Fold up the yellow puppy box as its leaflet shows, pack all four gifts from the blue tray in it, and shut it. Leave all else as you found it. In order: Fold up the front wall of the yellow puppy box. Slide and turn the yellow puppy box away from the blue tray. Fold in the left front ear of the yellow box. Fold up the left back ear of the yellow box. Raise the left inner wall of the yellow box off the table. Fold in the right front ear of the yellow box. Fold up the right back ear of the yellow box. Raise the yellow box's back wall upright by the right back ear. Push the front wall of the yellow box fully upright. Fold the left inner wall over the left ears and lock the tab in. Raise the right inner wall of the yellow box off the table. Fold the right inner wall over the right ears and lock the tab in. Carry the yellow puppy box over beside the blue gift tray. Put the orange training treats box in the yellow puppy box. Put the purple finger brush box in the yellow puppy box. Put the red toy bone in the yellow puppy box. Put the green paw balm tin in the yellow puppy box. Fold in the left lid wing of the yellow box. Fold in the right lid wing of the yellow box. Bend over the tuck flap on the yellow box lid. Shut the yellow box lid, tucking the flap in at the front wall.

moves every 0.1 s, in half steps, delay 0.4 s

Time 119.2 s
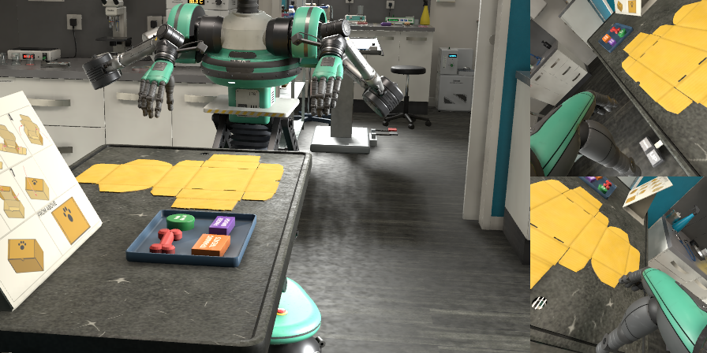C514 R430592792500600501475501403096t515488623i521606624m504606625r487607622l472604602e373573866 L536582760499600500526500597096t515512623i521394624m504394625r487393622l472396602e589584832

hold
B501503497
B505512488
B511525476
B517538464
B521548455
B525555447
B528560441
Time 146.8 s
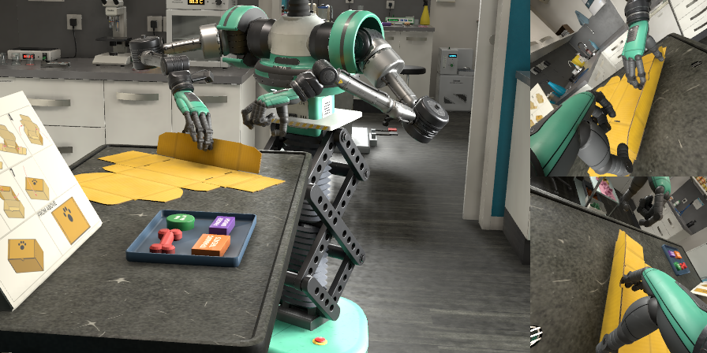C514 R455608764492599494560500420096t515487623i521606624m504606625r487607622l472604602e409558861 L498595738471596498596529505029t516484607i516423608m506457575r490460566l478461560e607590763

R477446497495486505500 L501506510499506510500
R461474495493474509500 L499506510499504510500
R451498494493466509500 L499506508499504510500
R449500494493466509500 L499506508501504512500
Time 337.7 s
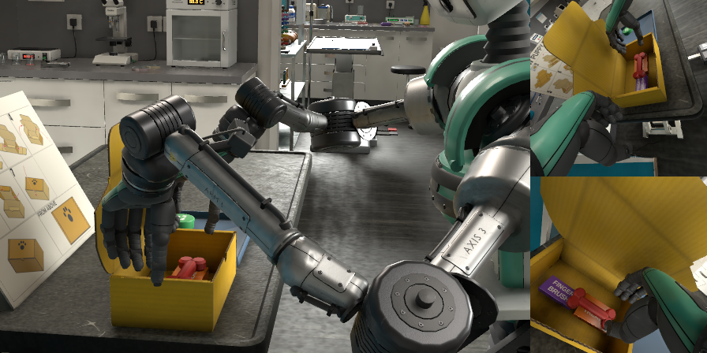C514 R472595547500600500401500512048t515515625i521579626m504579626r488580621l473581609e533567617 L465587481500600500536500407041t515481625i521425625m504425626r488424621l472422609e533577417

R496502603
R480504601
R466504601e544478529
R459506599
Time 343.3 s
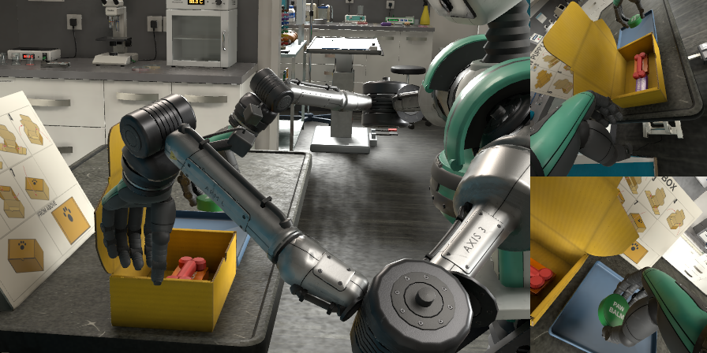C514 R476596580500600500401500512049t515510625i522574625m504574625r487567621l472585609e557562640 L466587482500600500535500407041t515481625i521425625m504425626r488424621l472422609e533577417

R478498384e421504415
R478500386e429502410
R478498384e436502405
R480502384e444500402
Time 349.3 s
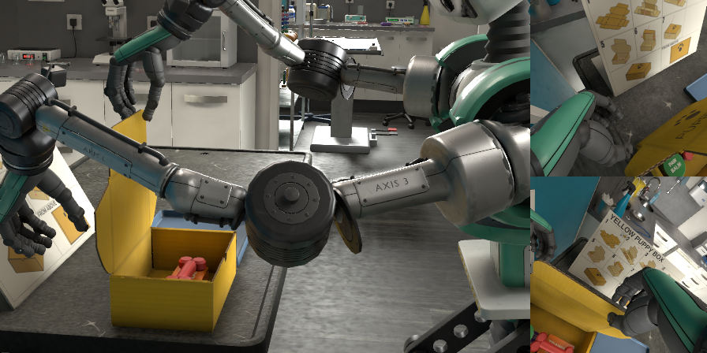C514 R449556549500600500401500512015t515532625i521562625m504563625r487562622l473564609e523542607 L432582504549579537586463466041t515481625i521425625m504425626r488424621l472422609e506561453

R502550500t501511496i500494498m500497499e507518511 L561494487509494511500
R500526500t501514495i500493497m500496498 L573494491516490518500
R502518498t499492503i500504502m500501501 L567492502521486526500
Rt500489504m500502502 L556496517521486526500t500505500e563562436
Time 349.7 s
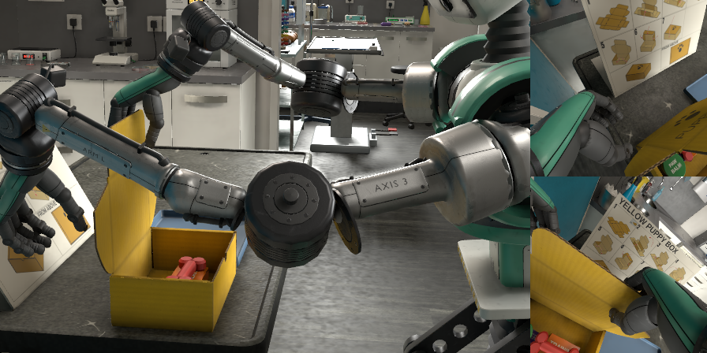C514 R450571549500600500401500512008t516538623i521559625m504561625r487562622l473564609e524550610 L433582504547579539587465466041t515481625i521425625m504425626r488424621l472422609e507564450

Rt500488503i500505502 L546498531521486524500t500507500
Rt500494501 L534498546520486520500t502507500
L522496554520486518500t502507500
Rt500502500 L505494556516486512500
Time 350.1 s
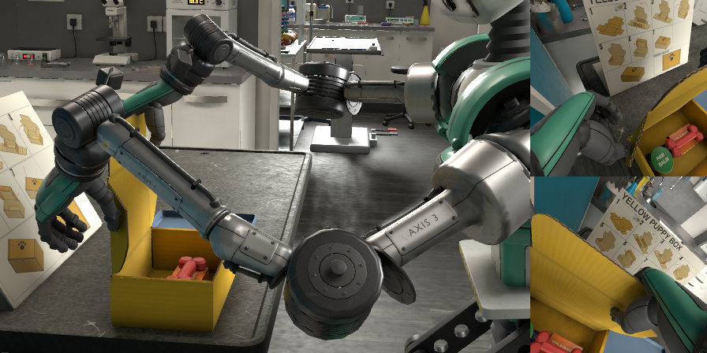C514 R450573549499600499401499512007t515537624i521558625m504560624r487562622l473564609e525550611 L445581503533580550593480470037t514477624i521425625m504425626r488424621l472422609e516576438

Rt500504499i500499500 L488496552511486509500t503503501
L475498545504486504500t504501501
L466500536502486502500t505500501
L463500525500490500500t505498500
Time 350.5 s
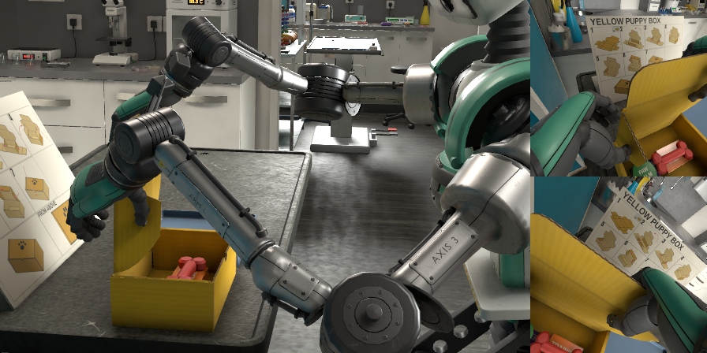C514 R450573549499600500401499512018t515528625i521561626m504561626r487562622l473564609e525551611 L451580512516576563597497478044t513483624i521425625m504425626r488424621l472422609e525585432

L463500514t504496500
L475500507t503495500
Lt503494500
Lt502493500
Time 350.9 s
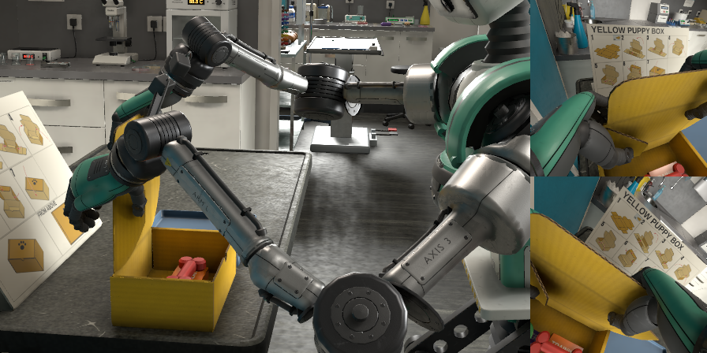C514 R450573549499600500401499512013t515532625i521560626m504561626r487562622l473564609e525551611 L445579520508574567599500487047t515487625i521425625m504425626r488424621l472422609e523587438

Lt502492500
Lt502492500
Lt502492499
hold
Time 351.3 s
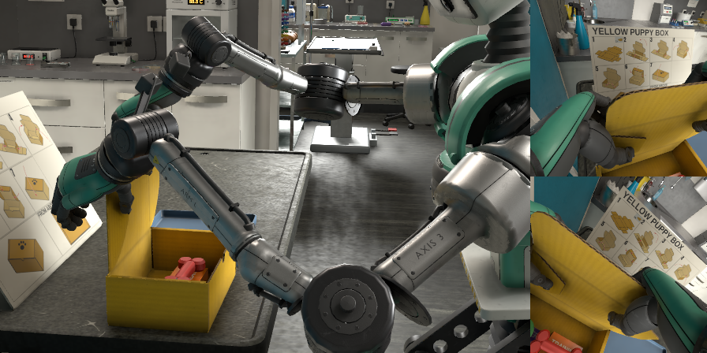C514 R450573549500600500401500512013t515532625i521560626m504561626r487562622l473564609e525551611 L442579521508574566599500488046t516486625i521425625m504425626r488424621l472422609e521586440

Lt502493499
hold
hold
hold
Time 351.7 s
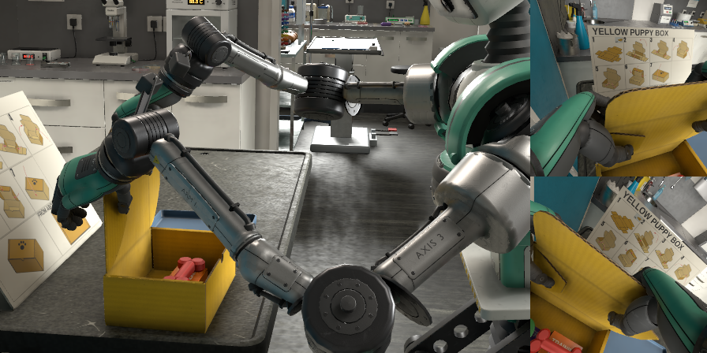C514 R450573549500600500401500512013t515532625i521560626m504561626r487562622l473564609e525551611 L442579521508574566599500488043t515482625i521425625m504425626r488424621l472422609e521586440

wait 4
Lt501495500
hold
hold
Lt502496499
hold
L502500498
L525500487500506500500
L547502472500512500500t501497500
L547504454495516495500
R500500500t500498500i500503500m500502500r500502500l500502500 L527504442491518491500
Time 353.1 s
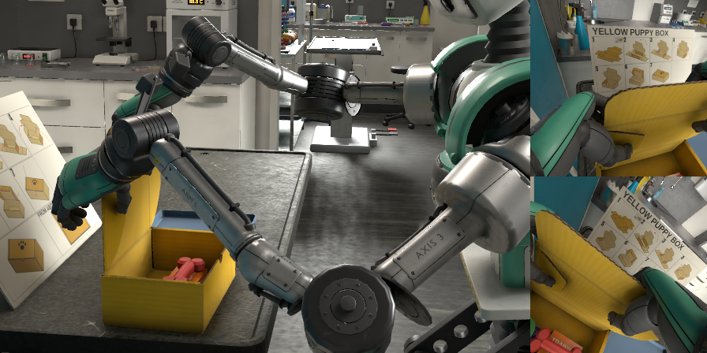C514 R450573549500600500401500512013t515532625i521560626m504561626r487562622l473564609e525551611 L442579521508574566599500488041t515481624i521425625m504425626r488424621l472422609e521586440

R500464500t500493500i500508500m500508500r500507500l500508500 L501502437486516488500t499502500
R498418500t500487500i500513500m500513500r500510500l500513500 L483496440486514486500t499498500i500499500m500501499r500503500l500503500
R500384500i500511500m500512500r500510500l500511500 L484458452491508489500t499497500r500505500l500505500
R503384506498500498500t500493500m500507500r500508500 L492420467l500505500
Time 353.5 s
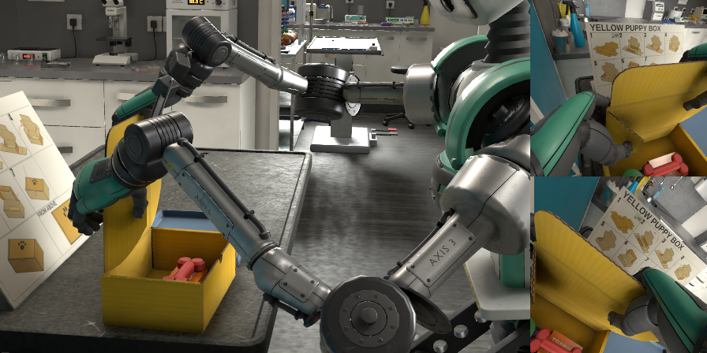C514 R450573549500600500401500512014t515532625i521561626m504561626r487562622l473564609e525551611 L451580513516576563598497479039t516478624i521425625m504424626r488424621l472422609e525586433

R504410536491496495500r500504500e505458507 L500400482494498503500t500497500r500505500l500505500
R501442572483494492500e521482538 L499404492489498505500t500497500r500505500l500504500
R496472605475492489500e531506559 L497420506479494509500i500502500m500501500r500500501l500499500
R494492618470490485500e533518559 L496432517471492511500t500491498i500506500m500503500r500499500l500498500
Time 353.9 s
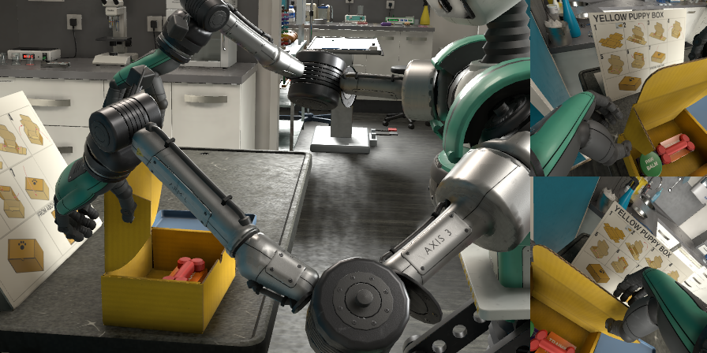C514 R449555549500600499401500512040t515520625i521574626m504575626r487574622l472577609e523542607 L448573503525578557596489473036t515476624i521424625m504425625r488428621l472427609e521579432

R489518610470490481500 L498442518466490516500t500499500i500504500m500504500r500501500l500502500
R487538594469490477500 L498438516466490516500i500504500m500504500l500503500
R486550582469490475500 L498440514468490516500i500504500m500504500r500502500
R483556575469492477500 L498444520468490516500i500504500m500504500
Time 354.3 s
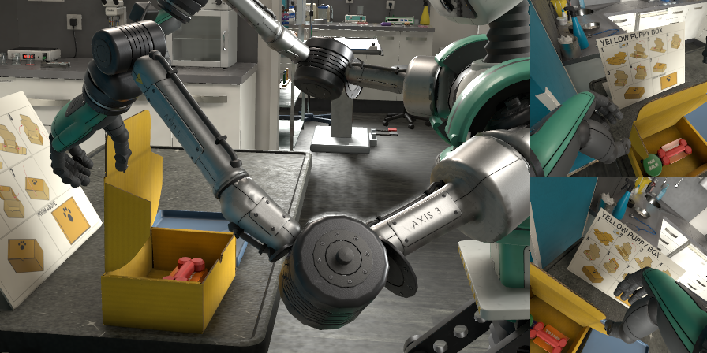C514 R449547566508598485401509506041t515519625i521575626m504576626r487576622l472577609e528541617 L447557503519586547597491478030t515471624i521426625m504426625r488431622l472428609e514568434

R480564553473494479500 L499460544465492514500t500499500i501500500m500499500
R478574521478494482500 L501478574465496510500t500491498i500503499m500501500
R476586483484496486500 L504496598466498506500t500501500i500501500m500502500
R473594455489498489500 L504506602468500504500t500498500i500502500m500501500
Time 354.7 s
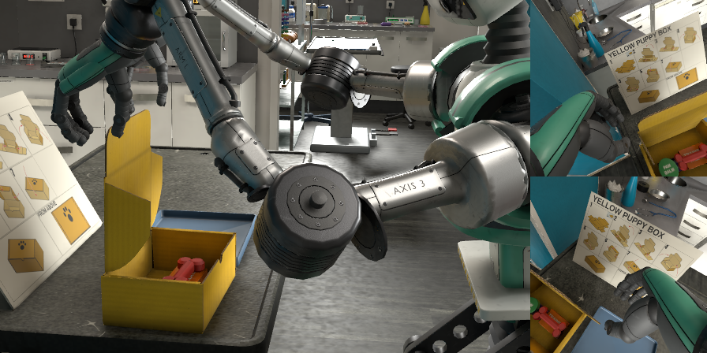C514 R447556583525590465403525496041t515519625i521575626m504576626r487576622l472577609e530546621 L447546505506596527599498486026t515472624i521432625m504432625r488433622l472431609e508556440

R471598441491498491500 L504506570478500503500t501492498i500505499m500503499
R473592441491498493500 L501502528t500501500i500499500m500500501
R483558460 Lt499506501i500499501m500500501
R494522481 Lt499508502
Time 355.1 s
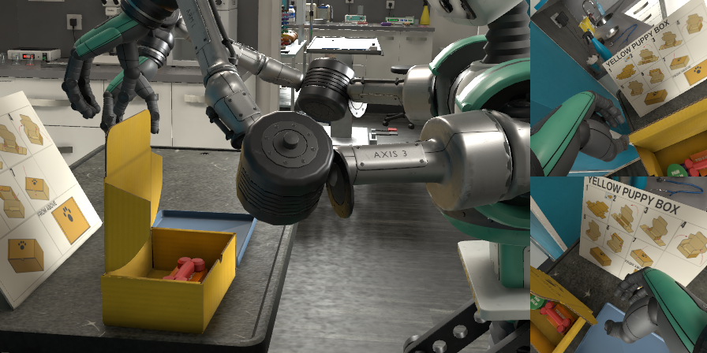C514 R444569583535582455407534490041t515519625i521575626m504576626r487576622l472577609e529550617 L447543519501600507599500488021t515469623i521433625m504433625r488433622l472431609e504549452

R500500498500502500500
hold
hold
hold
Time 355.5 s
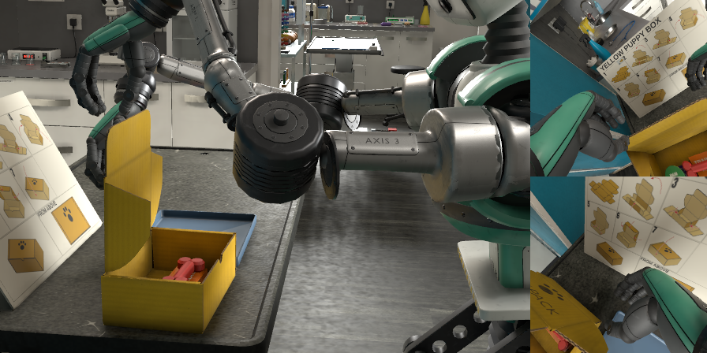C514 R439584573539579452408538487041t515519625i521575626m504576626r487576622l472577609e525557610 L447544525500600500599500488023t515471624i521433625m504433626r488433622l472431609e502545460

hold
R500498500
R500498500
R500498500
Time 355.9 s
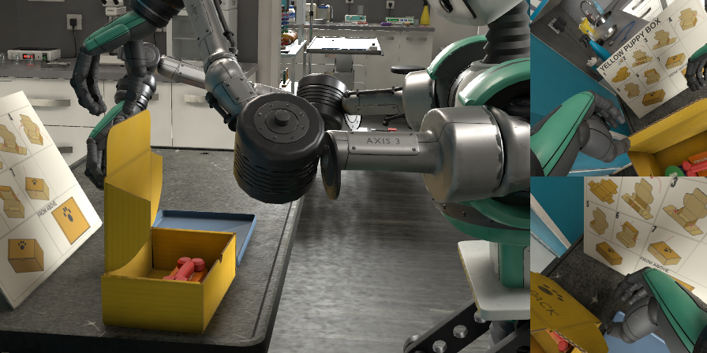C514 R440584574539578452408538487041t515519625i521575626m504576626r487576622l472577609e525557610 L447544525500600500599500488024t515473625i521434626m504433626r488433622l472431609e502545460

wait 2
R504498504500506500500 L506530501500506500500t500494500i500505500m500506500r500505500l500505500e502516484
R507498505500510500500 L508562501500510500500e505536471
R507500505 L506582501500508500500t500497499i500502499m500501499r500504500l500504500
R502500502e507498509 L500580500500504500500t501491498i500505499m500502499r500502500
